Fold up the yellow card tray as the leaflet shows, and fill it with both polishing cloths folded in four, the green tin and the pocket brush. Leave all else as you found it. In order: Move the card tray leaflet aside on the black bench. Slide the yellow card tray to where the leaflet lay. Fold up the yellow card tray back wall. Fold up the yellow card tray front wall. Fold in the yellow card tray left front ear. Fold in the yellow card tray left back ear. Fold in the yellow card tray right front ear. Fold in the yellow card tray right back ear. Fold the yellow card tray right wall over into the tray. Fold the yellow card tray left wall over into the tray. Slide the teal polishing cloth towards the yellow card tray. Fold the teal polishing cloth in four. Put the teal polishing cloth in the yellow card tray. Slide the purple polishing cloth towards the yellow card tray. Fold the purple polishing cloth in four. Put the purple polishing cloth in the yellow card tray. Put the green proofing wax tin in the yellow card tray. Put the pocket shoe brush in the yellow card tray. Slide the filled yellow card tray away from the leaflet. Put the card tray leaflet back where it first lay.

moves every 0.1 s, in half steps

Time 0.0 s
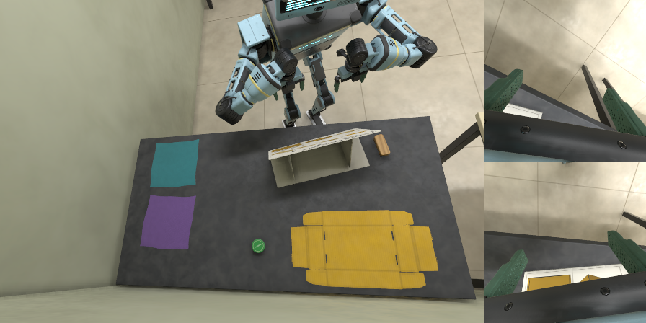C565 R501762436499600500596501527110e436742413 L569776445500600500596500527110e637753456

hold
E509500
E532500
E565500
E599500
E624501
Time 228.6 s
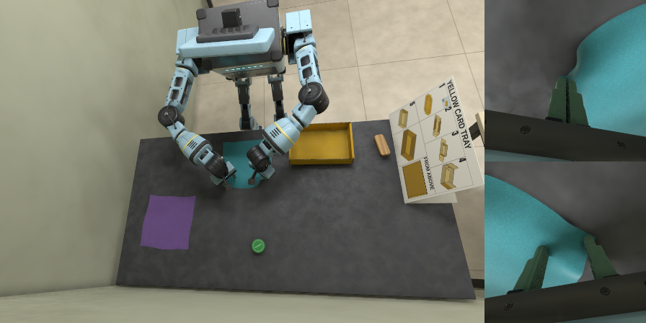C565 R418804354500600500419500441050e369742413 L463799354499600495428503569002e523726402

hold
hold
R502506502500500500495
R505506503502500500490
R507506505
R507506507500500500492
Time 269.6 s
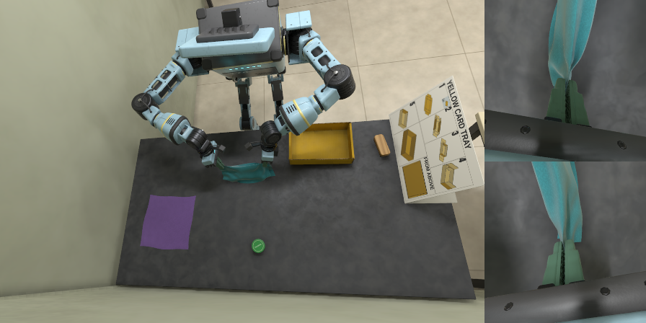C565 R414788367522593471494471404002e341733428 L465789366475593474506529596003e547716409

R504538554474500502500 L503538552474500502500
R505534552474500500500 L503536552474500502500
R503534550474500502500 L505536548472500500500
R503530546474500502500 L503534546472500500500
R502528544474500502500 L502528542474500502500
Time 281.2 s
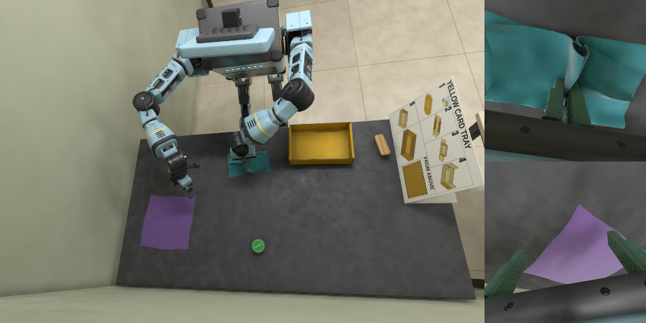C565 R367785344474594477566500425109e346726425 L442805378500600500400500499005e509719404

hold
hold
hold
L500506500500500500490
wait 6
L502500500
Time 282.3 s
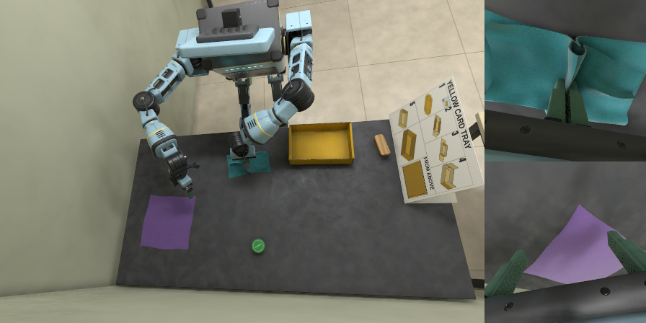C565 R367785344474594477566500425109e346726425 L442805378500600500400500499003e509720404

L502494500
L500484500
L500476502
L500466502
L500460500
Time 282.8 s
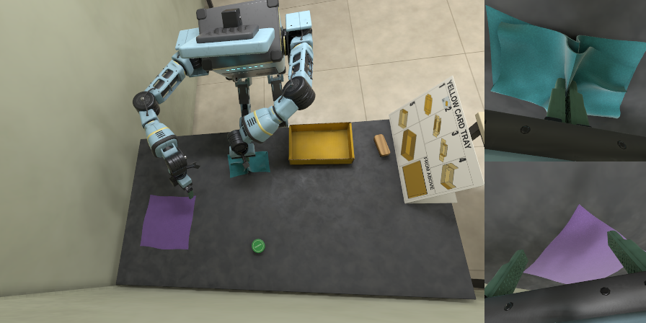C565 R367785344474594477566500425109e346726425 L443800379500600500400500499003e510717405

L500460500
L500464500
L500478500e499480506
Le496492503
hold
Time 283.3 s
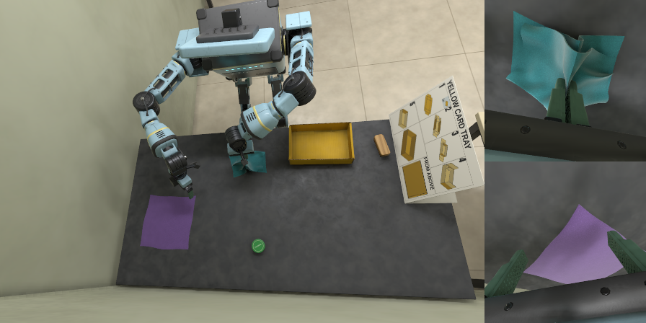C565 R367785344474594477566500425109e346727425 L442793379500600500400500499003e510712406

hold
hold
L502486500
L502468502
L505450503
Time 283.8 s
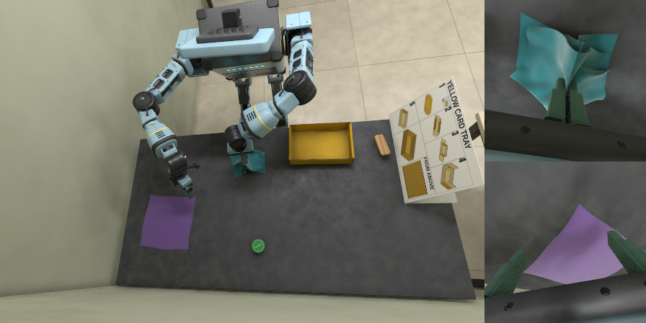C565 R367785344474594477566500425109e346727425 L443790378500600500400500499003e511711406

L507438505
L511432505
L515432504
L523436505
L529440506
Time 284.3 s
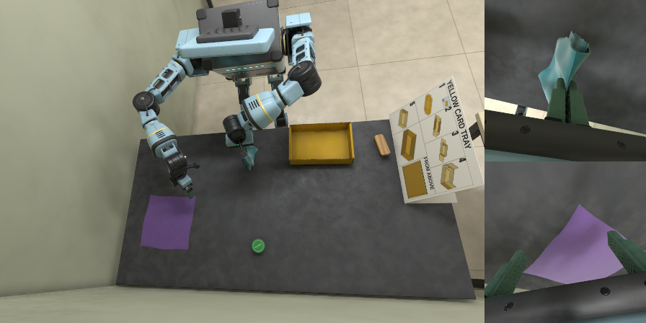C565 R367785344474594477566500425109e346727425 L446774379500600500400500499003e516702409

L539444507
L548450507e547468518
L554458508500502500500e549470517
L558466510
L564476509502502500500
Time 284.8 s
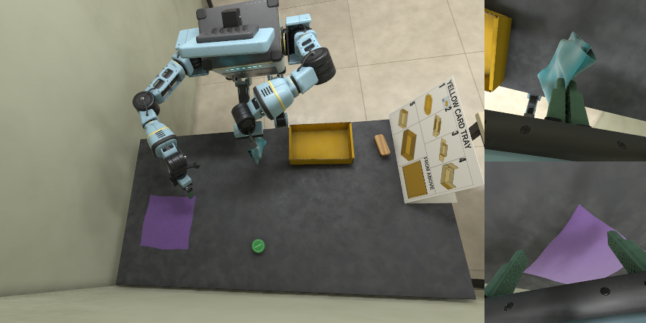C565 R367785344475594477566500425109e346726425 L459760382500600499400500500003e529694413

L566486509502504500500e564504511
L568494508e568518507
L568498508500504498500
L570500506500504498500
L570502508500504498500
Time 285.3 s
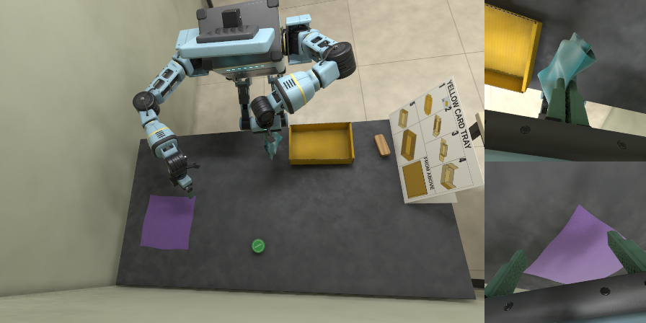C565 R367785344475594477566500425109e346726425 L478758384500600500400500503003e547696417

L570502508500504500500e567526517
L568502508502504500500e565530517
L570504508502504500500e560524522
L568502508500504500500
L570502508500504498500
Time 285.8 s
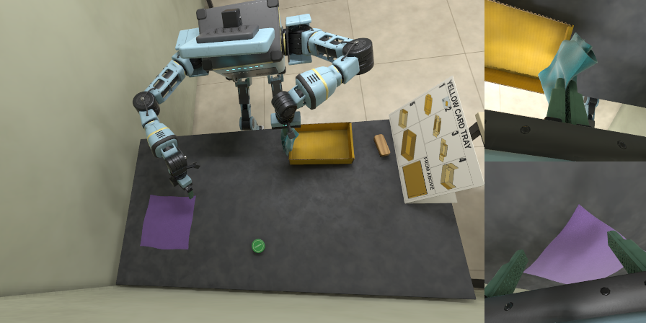C565 R367785344475594477566500425109e346726425 L496758386500600500400500507003e564702423

L570502508500504498500
L570502508500504500500e555532531
L566502509500504500500e551536529
L556502508
L539502507502502498500
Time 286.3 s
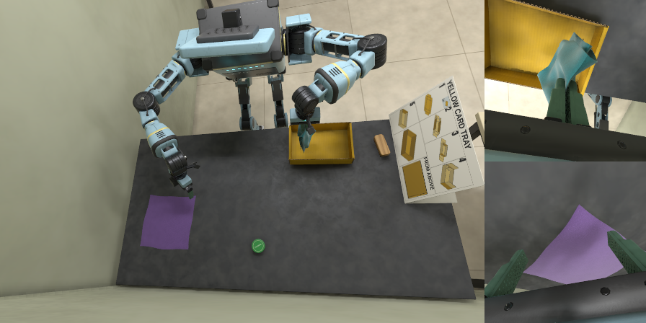C565 R367785344474594477566500425109e346727425 L514759388500600500400500510003e578709431

L521500503
L506500499500502500500
hold
hold
hold
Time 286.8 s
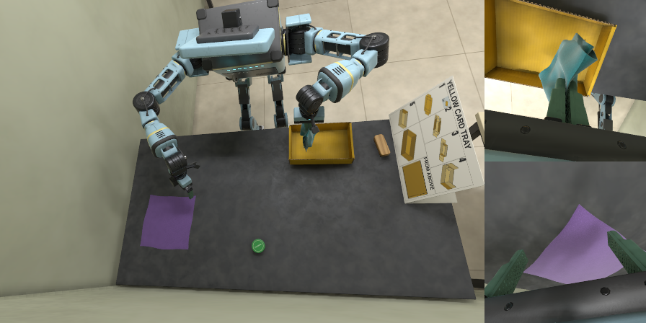C565 R367785344474594477566500425109e346727425 L516759389500600500401500511003e579710433

hold
hold
hold
hold
hold
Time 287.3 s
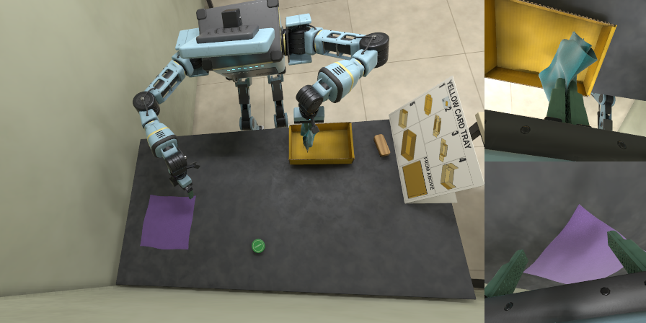C565 R367785344474594477566500425109e346727425 L516759389500600500401500511003e579710433

hold
hold
hold
L502520500
L504542499
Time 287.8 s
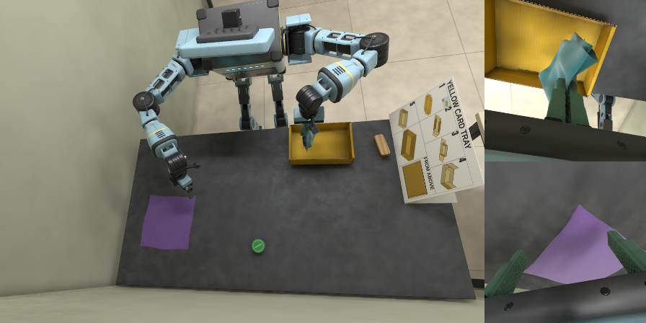C565 R367785344474594477566500425109e346727425 L516760389500600500401500511003e580711432

L504558499501500506500
L498558500502500512500
L484548500501500520500
L468536503502500526500
L458522504502500530500e507518503
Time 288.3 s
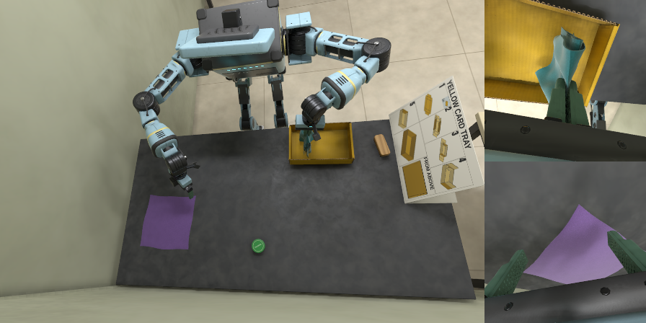C565 R367785344474594477566500425109e346727425 L513773389486599502401486510003e583719433

L454512505502500530500e509512507
L458508504502500530500
L468508503502500528500
L486512500501500524500
L502522500503500518500
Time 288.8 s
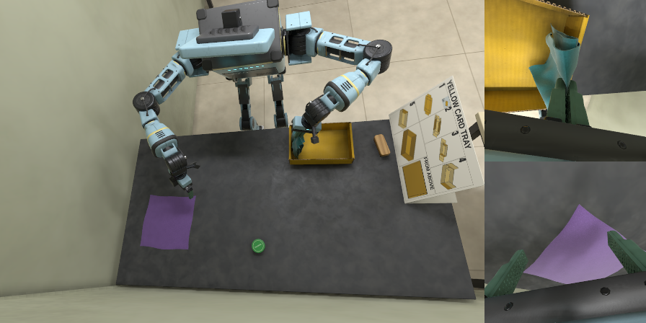C565 R367785344474594477566500425109e346727425 L504777390462592504408462510003e586724435

L520528499502500516500
L534532497500500514500
L542536496500500516500
L544540496503500518500
L544542496503500518500
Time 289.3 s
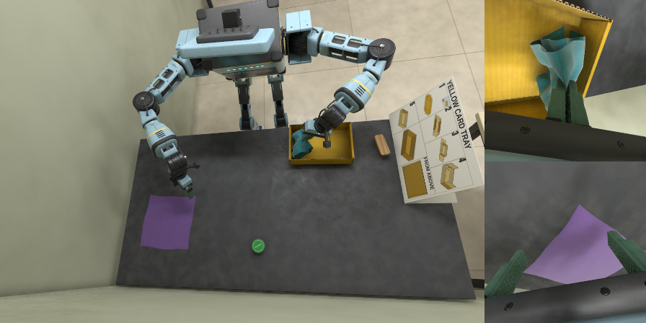C565 R367785344475594477566500425109e346727425 L512785389448585506415448509003e592732443

L542544496501500518500
L540544496501500518500
L536544495503500518500
L530540496502500516500
L522532497500500514500
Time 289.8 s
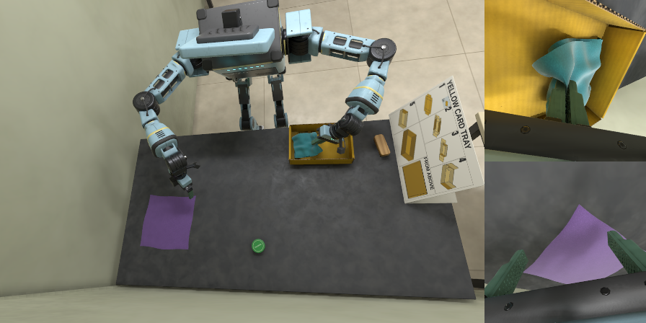C565 R367785344474594477566500425109e346727425 L522797388435576507425435508003e595738449

L514518498
L504506499500500502500
L500500500
hold
L500500500500500500515
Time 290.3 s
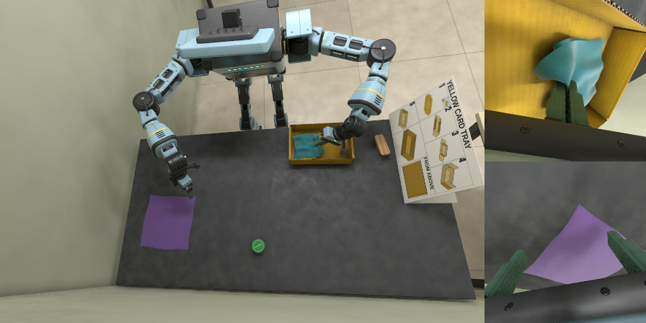C565 R367785344474594477566500425109e346727425 L524799388432573507427432508003e595739450

L500500500500500500509
hold
hold
L500500500500500500508
hold
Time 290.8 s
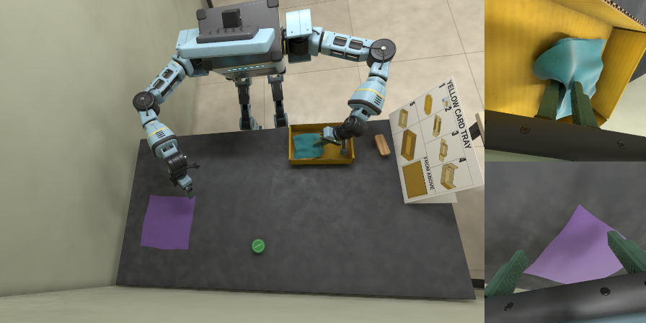C565 R367785344474594477566500425109e346727425 L524799388433573507427432508020e595739450

hold
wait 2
L506492501
L514484500500500498503
L522474499499500496500
L526468496499500494500
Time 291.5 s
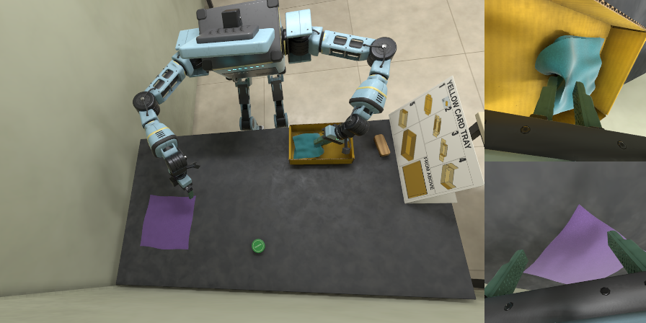C565 R367785344474594477566500425109e346727425 L526796388434574507426433508023e596738451

L528462496501500490500
L526462498500500486507e503476504
L522460497497500480500e500476502
L518458497496500474504
L514458500498500472500
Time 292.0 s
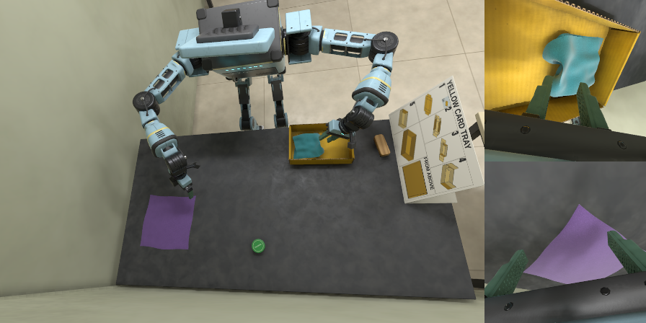C565 R367785344474594477566500425109e346726425 L533786387446584505416446509034e597733453

L512456500498500472504
L514456498498500470500
L514458498498500472500
L512466498499500478500
L508474499500500484500
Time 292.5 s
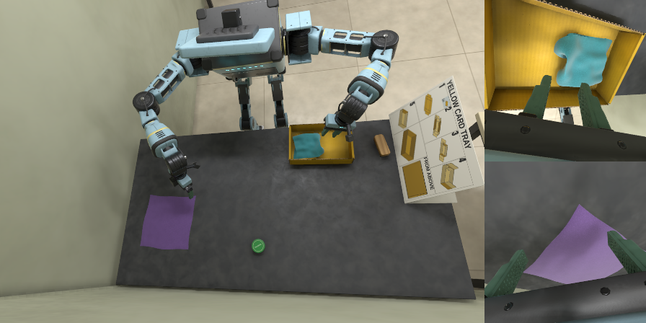C565 R367785344474594477566500425109e346726425 L537775386469595503406469510038e595728450

L504486501499500490500
L502496500499500496505
hold
hold
L498500500500502500497
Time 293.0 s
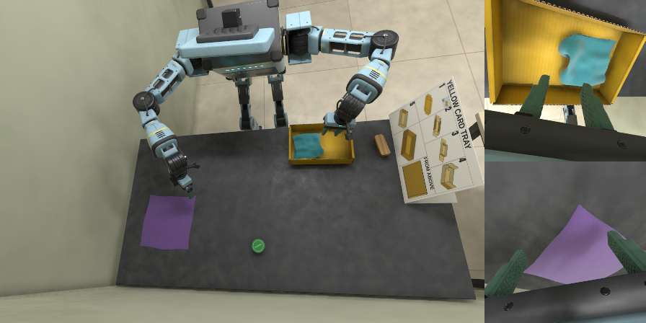C565 R367785344474594477566500425109e346726425 L538773386473596503404473510043e595727449

hold
L500500502500500500500
hold
L500500500
R500500498
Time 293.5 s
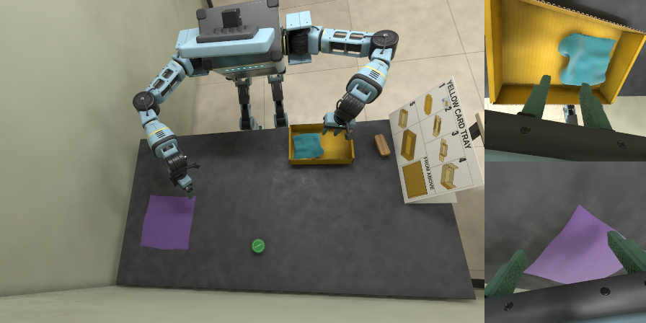C565 R367785344474594477566500425109e346726425 L537773386473596503404473510040e595727449

R495504491
R489510481
R484518470
R479522463
R476524459
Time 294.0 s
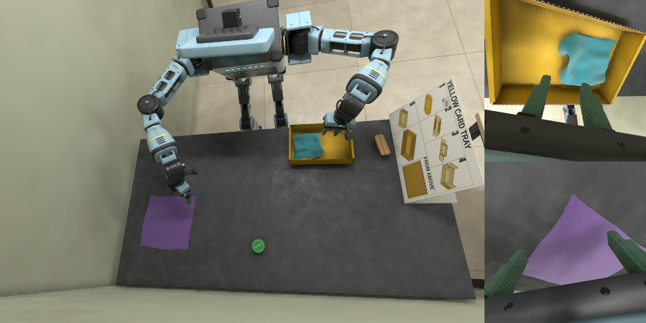C565 R363789337475594477566500425109e350729422 L537773386473596503404473510040e595727449

R476524457
R476524457
R476526457
R478532461
R481536468
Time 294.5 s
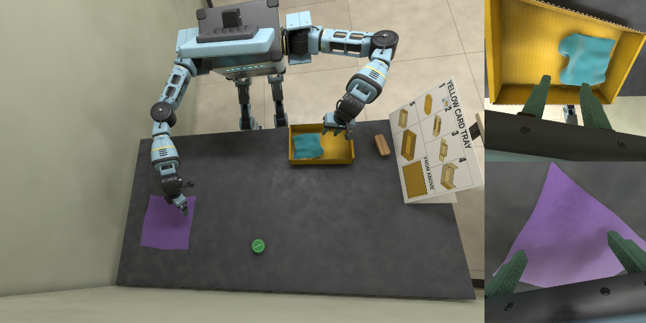C565 R357797326475594478566500425109e362736415 L537773386473596503404473510040e595727449

R487532480
R492526489
R495524497
R498520498
R498516500
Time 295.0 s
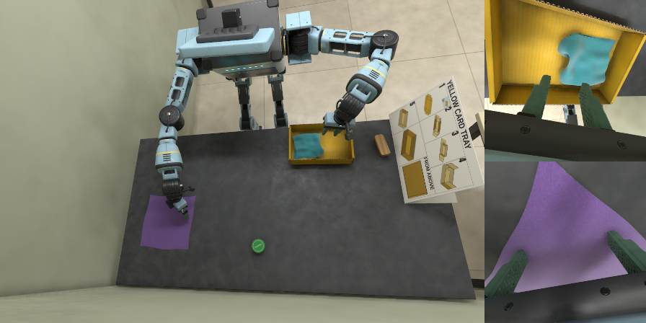C565 R355803324475594477566500425109e370742413 L537773386473596503404473510040e595727449

R500512500
hold
hold
R507510503
R513510506
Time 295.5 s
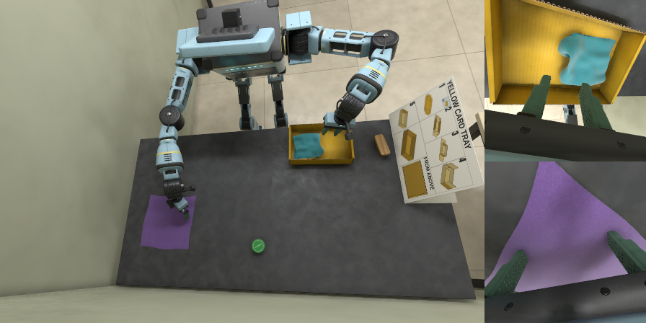C565 R356803324474594477566501425109e370742413 L537773386473596503404473510040e595727449

R524510513
R533510520
R544510524
R549510529
R551510531
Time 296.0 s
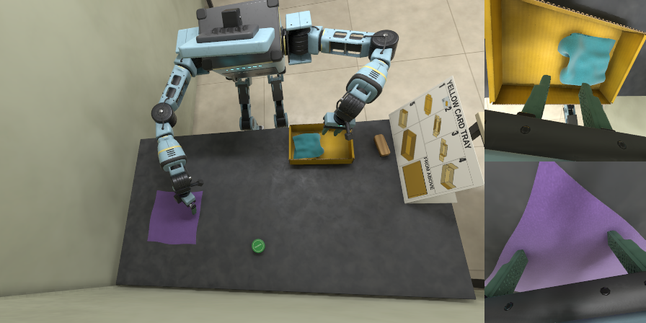C565 R364803329473594477567501425109e362739416 L537773386473596503404473510040e595727449

R549510531499500496500e477486509
R551510531
R551510531
R551510533501498496500
R549510531
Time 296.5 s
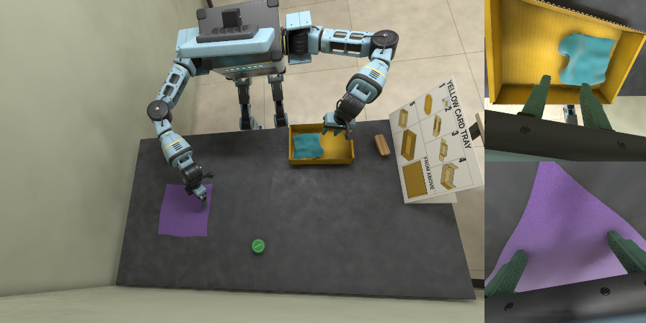C565 R378803338474594477568501426109e358735417 L537773386473596503404473510040e595727449

R546510528
R542510524
R533510521
R525510517
R514510510
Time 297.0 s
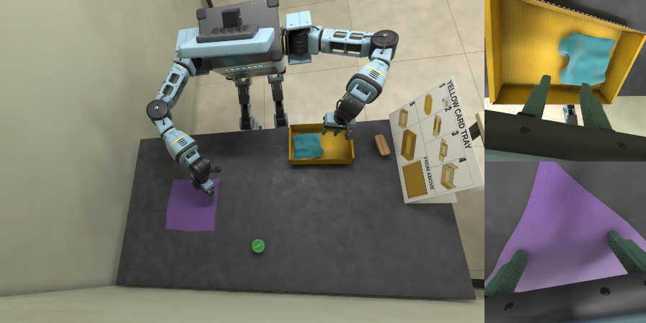C565 R386803343474594477568501426109e358734417 L537773386473596503404473510040e595727449

hold
hold
R511510507
R520510511
R531510518
R538510523
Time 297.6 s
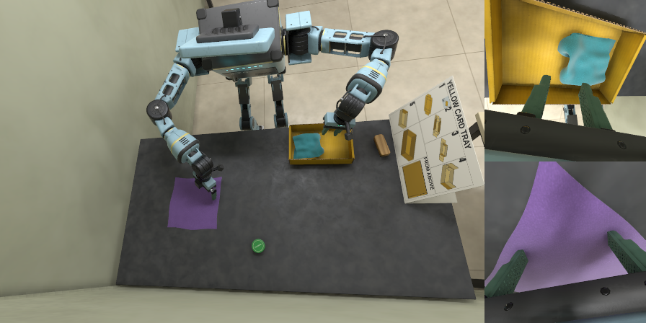C565 R389803345474594477568501426109e358734417 L537773386473596503404473510040e595727449

R547510530
R551510533
R556510536500498498500
R558510536
R560510536
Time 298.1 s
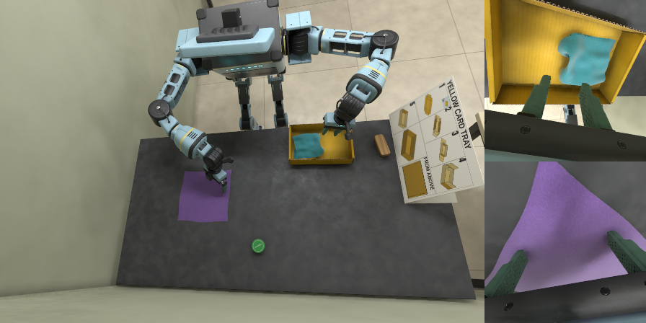C565 R402803353474594477569501427109e361733416 L537773386473596503404473510040e595727449

R560510536
R558510538e519496493
R558510538
R558510538501500496500
R558510538501498496500
